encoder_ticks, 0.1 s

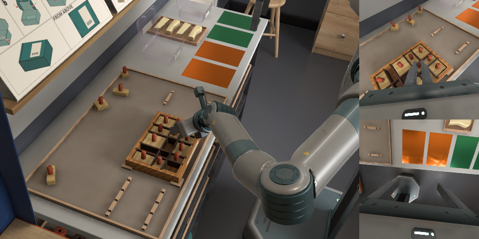R joints 105 45 -84 122 -72 98 -101, 482 -202 261, 0 0 -100, 0 -100 0, 128. L joints 77 75 -95 127 50 -40 38, 580 312 69, 59 -34 -73, -50 -87 0, 13. Torso joints 640. Base. Camera 251 1202 953, 25 -70 -66, -91 -40 8
3244,2564,1091,3437,1228,3165,895,128,2919,2903,962,3498,2615,1593,2485,13,640,0,0,2048

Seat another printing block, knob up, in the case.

3244,2564,1091,3437,1228,3165,895,128,2908,2901,961,3494,2600,1599,2491,0,640,0,0,2048
